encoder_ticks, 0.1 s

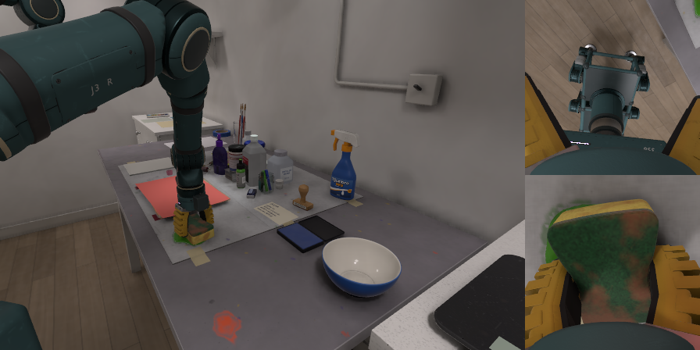R joints 10 60 7 88 -45 39 -23, 601 -188 22, 0 0 -100, 81 -59 0, 50. L joints -29 28 -10 100 -16 60 30, 516 49 327, 0 0 -100, 0 -100 0, 87. Torso joints 107. Camera -16 -501 427, 91 19 -36, 21 -98 0
2164,2727,2132,3053,1536,2493,1784,50,1713,2370,1939,3184,1862,2736,2388,87,107

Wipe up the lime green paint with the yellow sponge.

2162,2734,2127,3057,1532,2482,1791,47,1714,2371,1939,3183,1862,2736,2387,87,107
